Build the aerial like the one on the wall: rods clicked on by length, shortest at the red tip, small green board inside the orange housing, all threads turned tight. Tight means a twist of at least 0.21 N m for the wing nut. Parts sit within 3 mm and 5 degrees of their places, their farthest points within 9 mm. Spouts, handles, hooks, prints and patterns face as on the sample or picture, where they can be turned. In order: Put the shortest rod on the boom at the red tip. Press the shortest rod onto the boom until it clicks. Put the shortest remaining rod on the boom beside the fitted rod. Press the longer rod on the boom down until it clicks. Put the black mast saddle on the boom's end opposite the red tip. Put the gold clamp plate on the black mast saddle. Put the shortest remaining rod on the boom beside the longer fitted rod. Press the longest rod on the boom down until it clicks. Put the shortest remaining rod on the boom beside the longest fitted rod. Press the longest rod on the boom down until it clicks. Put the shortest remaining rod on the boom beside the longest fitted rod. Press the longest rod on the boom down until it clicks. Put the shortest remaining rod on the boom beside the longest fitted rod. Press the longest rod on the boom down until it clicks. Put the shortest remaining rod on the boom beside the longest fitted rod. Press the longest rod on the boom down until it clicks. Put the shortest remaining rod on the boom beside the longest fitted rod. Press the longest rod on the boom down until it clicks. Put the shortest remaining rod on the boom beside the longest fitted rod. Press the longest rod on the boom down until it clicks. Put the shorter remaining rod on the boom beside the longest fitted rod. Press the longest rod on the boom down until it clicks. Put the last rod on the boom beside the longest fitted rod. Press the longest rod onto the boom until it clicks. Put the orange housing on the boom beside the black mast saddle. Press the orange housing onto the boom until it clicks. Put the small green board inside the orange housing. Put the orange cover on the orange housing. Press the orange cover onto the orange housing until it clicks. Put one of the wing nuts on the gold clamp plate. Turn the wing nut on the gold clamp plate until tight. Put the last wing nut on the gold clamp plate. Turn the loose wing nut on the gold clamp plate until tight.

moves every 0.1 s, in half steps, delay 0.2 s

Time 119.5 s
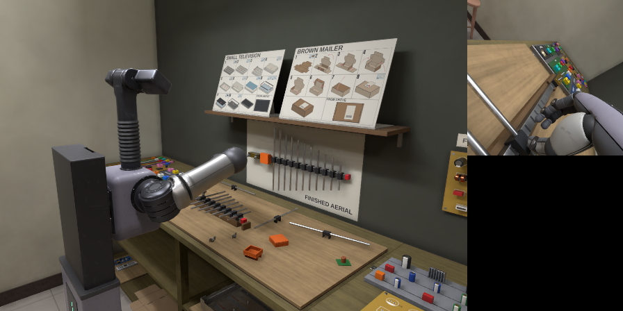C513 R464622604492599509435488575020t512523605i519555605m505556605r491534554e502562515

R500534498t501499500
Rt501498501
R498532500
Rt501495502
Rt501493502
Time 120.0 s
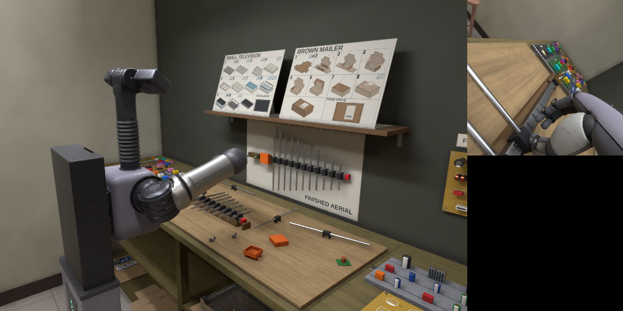C513 R464623604493599510435488575016t512527603i519555605m505556605r491534555e502563515

hold
R496526504t502492503
R498496502t502491503
R504462498
R536432481498498500500t502491503e517476463
R574414459t501497501e534478439
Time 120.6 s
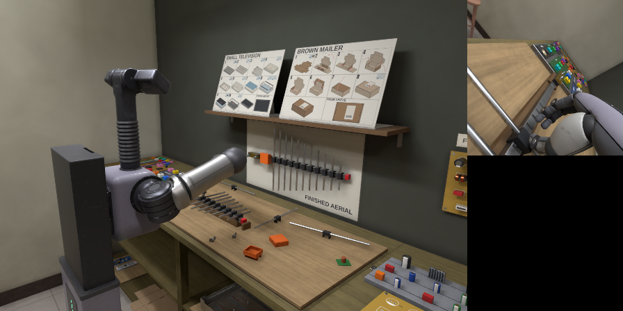C513 R464623604493599509435489575018t512525604i519555605m505556605r491534555e501563515

R610434436500498498500t499503499
R629464427498498498500t499505498
R637488424
R639496424496496498500
R639498424
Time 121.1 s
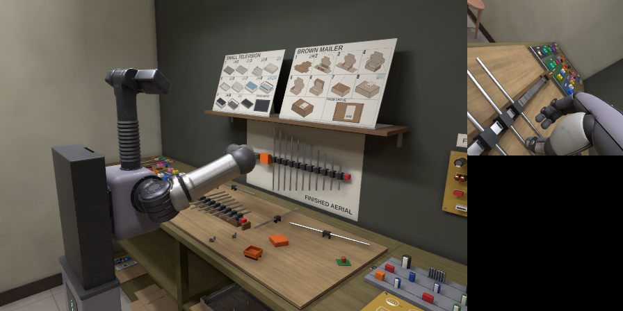C513 R483610593494599508434490574021t513522605i519555605m505556605r491534555e508560503

R639498424496496498500
R639500424e520528452
R639500424496498498500e515528463
R639504424496498496500
R635512426
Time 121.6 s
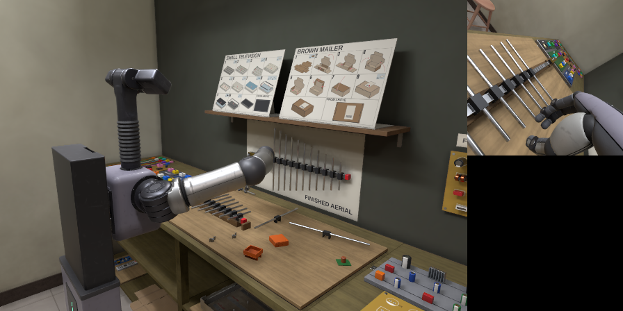C513 R514610577494600506432492573020t513523604i519555605m505556605r491534555e515564489

R627534429496498496500
R612558438
R578576457498498498500
R544576476498498498500
R515552491
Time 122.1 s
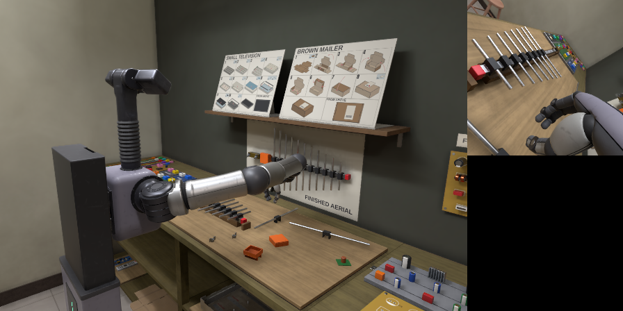C513 R543617561496600504431494572020t513523604i519555605m505556605r491534555e517571487

R502526498
hold
hold
hold
hold
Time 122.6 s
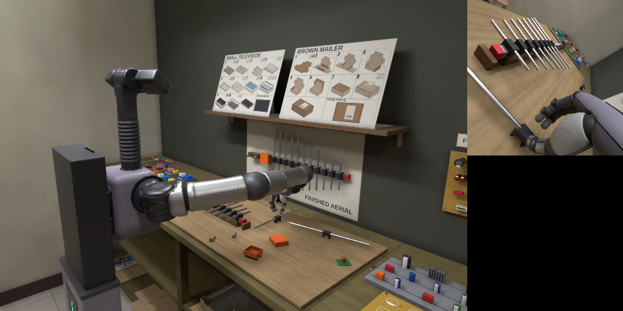C513 R546626559497600503430495572020t513523604i519555605m505556605r491534555e517576489

hold
R496496500
hold
R496496500
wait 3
R498514500
R498530500500498500500
R498538500
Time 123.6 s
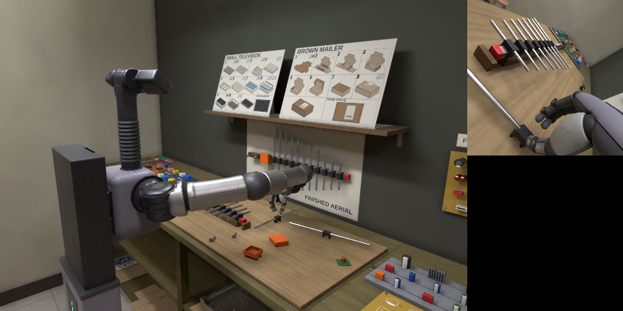C513 R546625559497600503430495572020t513523604i519555605m505556605r491534555e517576489

R498532500
R498520500
hold
hold
hold
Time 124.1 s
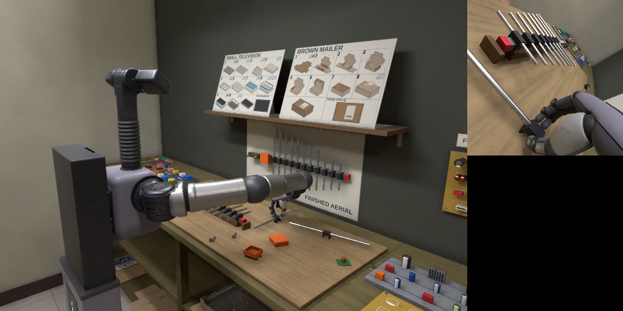C513 R546632559497600503430495571020t513523604i519555605m505556605r491534555e517579490

Rt500503500i501496500m500495500
Rt500504500i501495500
Ri500495500m500494500
Rt500504500i500494500m500494500
Rt500503499i499498499m500498499
Rt501510497i499496498m500496497r500500498
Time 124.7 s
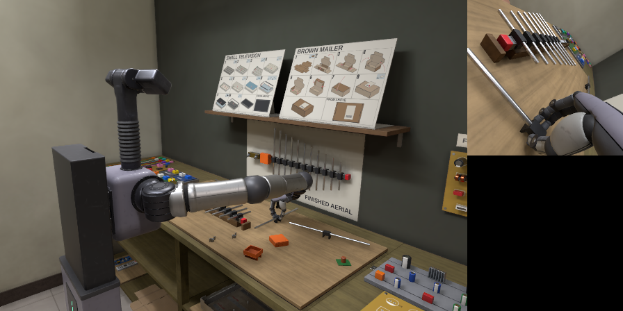C513 R546632559497600503430495571014t513525605i520552606m505552606r491534555e517579490

Rt501517494i498494497m500494496
Rt501517494i499493497m500493496r500500497
R496492502i499491497
R492462503m499492497r500500498
R483428509500502500500r500500498
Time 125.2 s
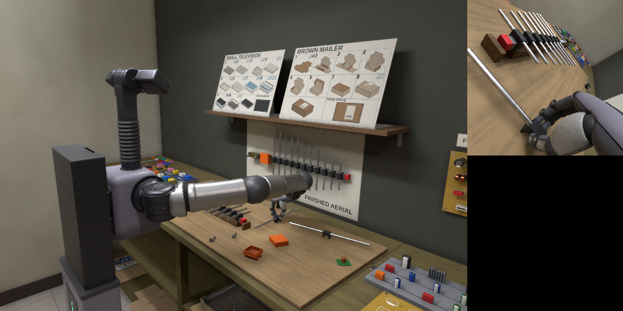C513 R546632559497600503430495571011t513527604i520551605m505550605r491534553e517579490

R453404526r500500498e498456480
R418402543500502500500
R386422562502502498500i498492497r500501498
R369448572502504498500
R358474577
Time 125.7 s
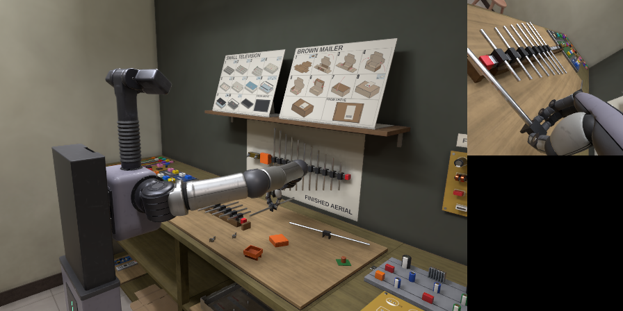C513 R540619563497600503430495572011t513527604i520550605m505550605r491534550e517573487

R354490577500504500500r500501498
R354496579500504500500
R354498579502504500500e477474552
R354498579502504500500e472478562
R354500579502504500500e466478569
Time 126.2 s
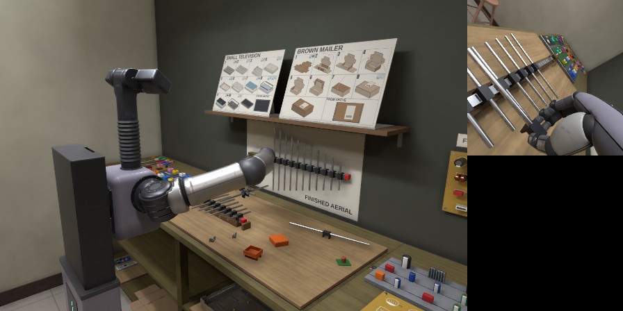C513 R511612579498600504432496573011t513527604i520550605m504550605r491535547e514564490

R354498579502504498500e455474578
R354500579
R354502577502502498500
R365510574502504500500
R399532553
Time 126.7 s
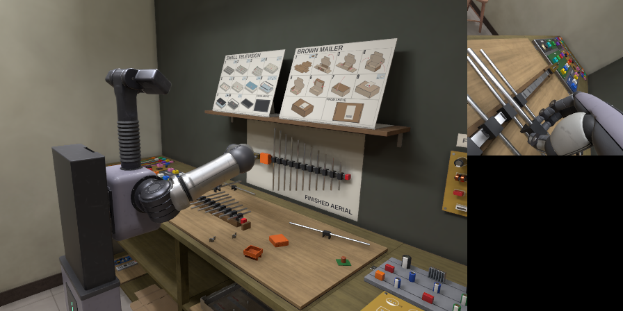C513 R480612597499600505434496575011t513527604i520550605m504550605r491536547e506558506

R439550531
R475544512
hold
hold
hold
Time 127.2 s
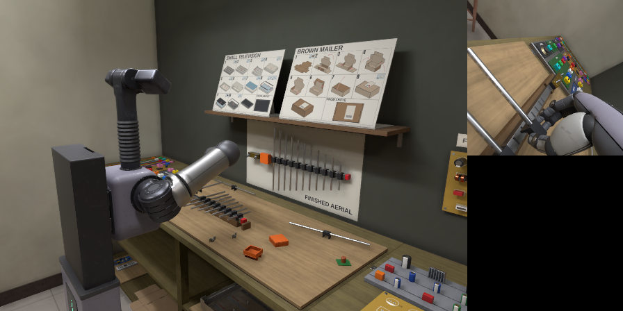C513 R460619608499600505436495576011t513527604i520550605m504550605r491536547e496558519

hold
hold
hold
R500500498
R502500498
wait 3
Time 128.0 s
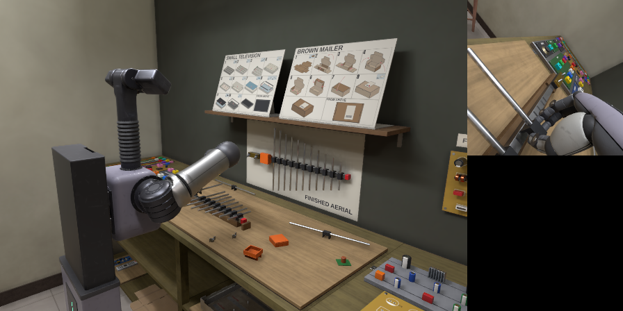C513 R460620607499600506436495576011t513527604i520550605m504550605r491536547e496559520

R496502502498498498500
R494508501498496498500
R494518501498496498500
R496524500
R498528500
R498524500
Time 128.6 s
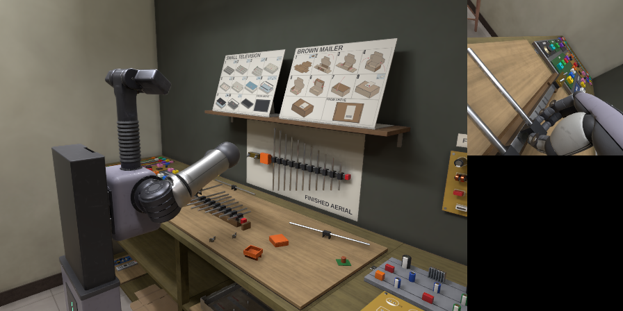C513 R460621608500600505434496575011t513527604i520550605m504550605r491536547e495559520

R498516500
hold
hold
hold
Rt500508498i500496499m500496498
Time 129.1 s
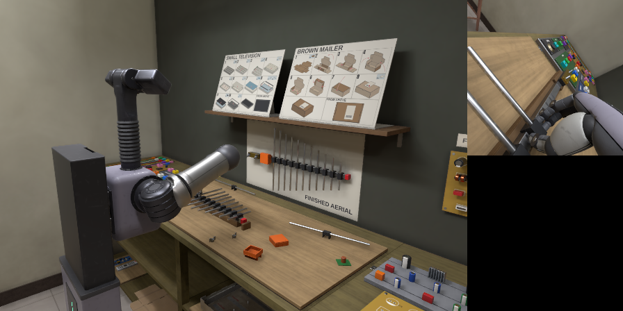C513 R460626608500600505434496575011t513527604i520550605m504550605r491536547e496561521

R498498500t500499500i500499500m500499500
Rt500498500i500501500m500501500
R498494500t500498500i500503500m500503500
R500484500502500502500t500498500
R500474500504500504500
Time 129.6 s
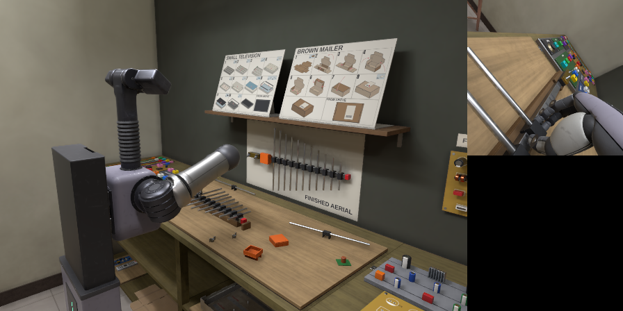C513 R460626608500600505434496575014t513525604i520551605m505551606r491536547e495561521

R500472500505500509500t501500500i500502500m500503500r500499502
R498478502507500511500t501500500r500499504
R491488513505500509500t500500501r500498505
R486496523505500507500t499500500i500501500m501500500r500499505
R486504521r500500504
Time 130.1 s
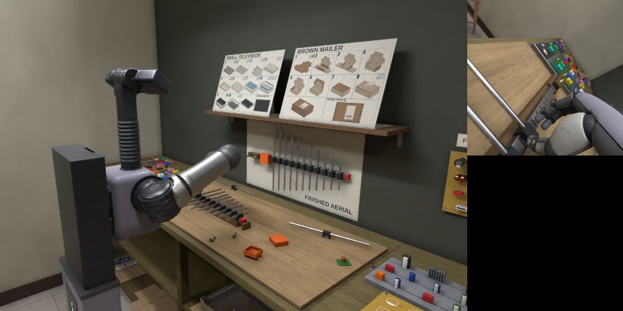C513 R460622608496600507434492575019t513523604i520555605m505555605r491535549e497561520

R491512513r500500503
R498518504
R500522500
R500528498
R498534498t500498501
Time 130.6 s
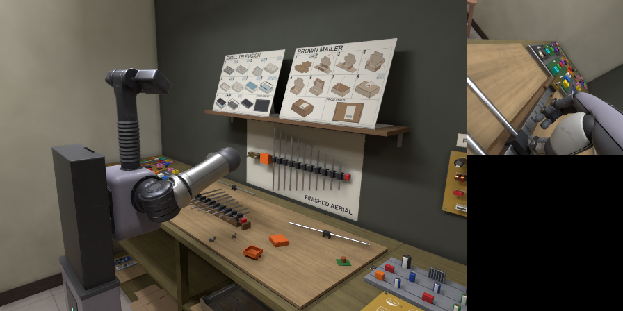C513 R458622612493599510435488575019t512523604i520556605m506555605r491534555e496564522

R498532500t501497501
R498532502t501496502
Rt501494502
Rt501493503
Rt501492503
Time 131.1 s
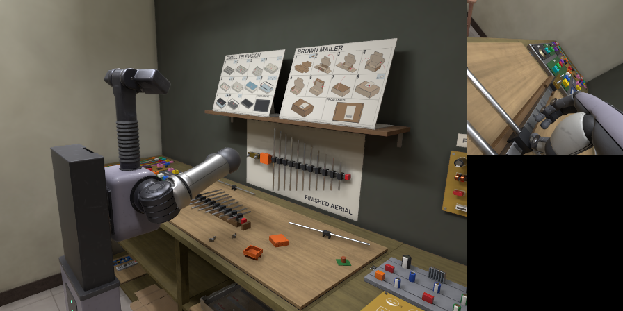C513 R458623611493599510435488575015t512527603i520556605m506555605r491533555e496564522

R496526504t501492503
R496496504t501491503e504502496
R504462498498502502500t501490503e507484487
R538446475498512502500t502490502e526464454
R581440445500526500500t501498500
R614460420500536500500t500504499
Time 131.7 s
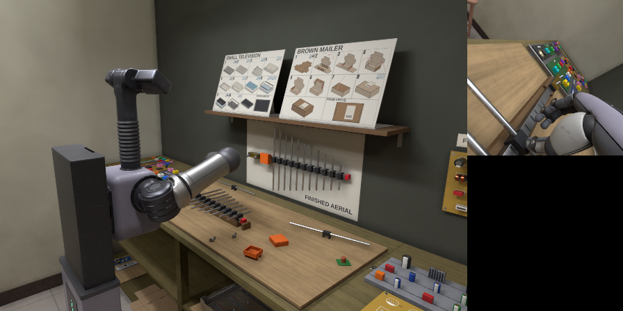C513 R459620611493599509435489575023t513519606i520556605m506555605r491533555e496564522

R629480411500540500500
R633494410498540500500t499504499
R633498410498538498500
R633498410498538498500
R633500408496538500500e523488398
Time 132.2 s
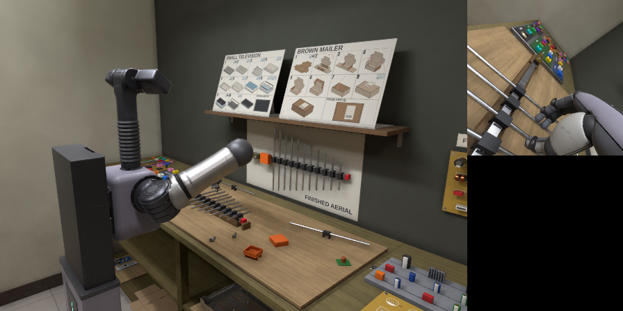C513 R484614594496599510458489590020t513522605i520556605m506555605r491533555e506553502

R633500410496540500500e519496401
R633500410496540500500
R633498412498540498500
R633498410498538498500
R635498410496540500500
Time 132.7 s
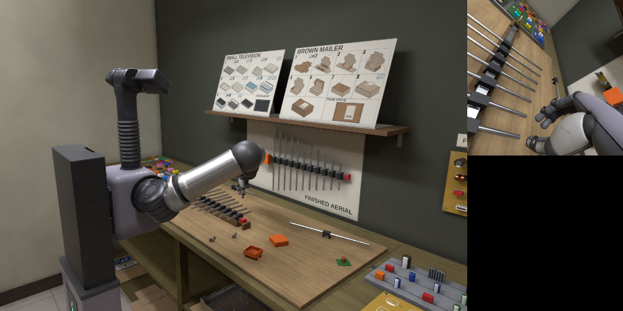C513 R513614574499600509485491599020t513523605i520556605m506555605r491533555e511550479

R635500412496540500500
R633500412496540500500
R633498412498538500500e502522452
R633498412498538500500e504524460
R635498412498540500500e505526470
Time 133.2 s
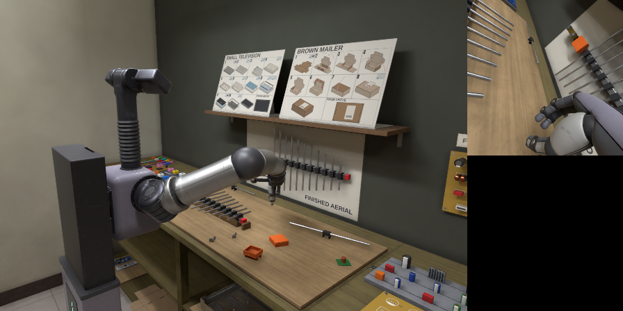C513 R543614555501600507515493599020t513523605i520556605m506555605r491533555e511552464

R635500410496540500500
R633504412496540500500
R628518413496538500500
R618534422498538500500
R585554444498530500500
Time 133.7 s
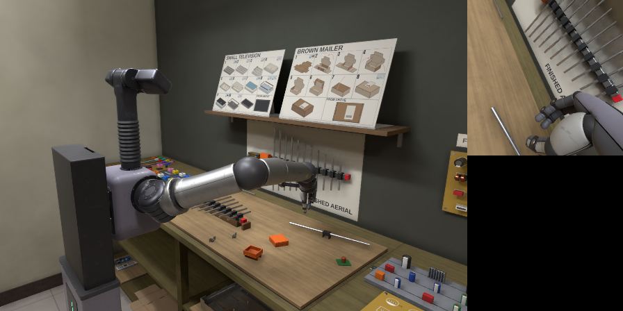C513 R572614535502600505543494590020t513523605i520556605m506555605r491533555e512558458

R549562466498520498500
R519548486498510498500
hold
hold
hold
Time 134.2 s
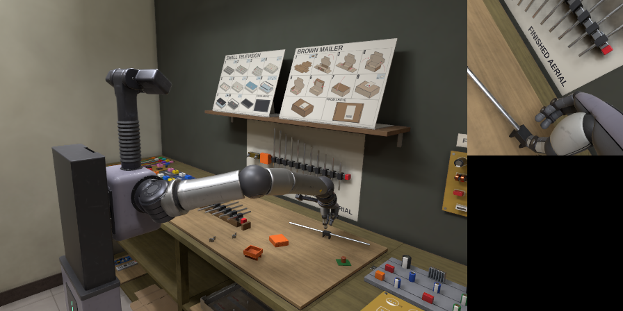C513 R587625525503600503558495581020t513523605i520556605m506555605r491533555e515564461

hold
hold
hold
R496496504
hold
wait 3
